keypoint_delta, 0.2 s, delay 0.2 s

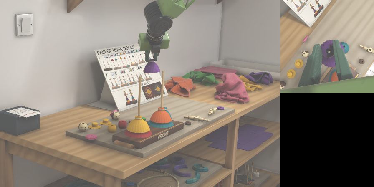R 52 317 1843, -7 75 65, 97 -10 21, 23. Camera 1389, 1 24 97, 100 -3 0

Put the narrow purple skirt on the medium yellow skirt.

R487470405487494500475498502
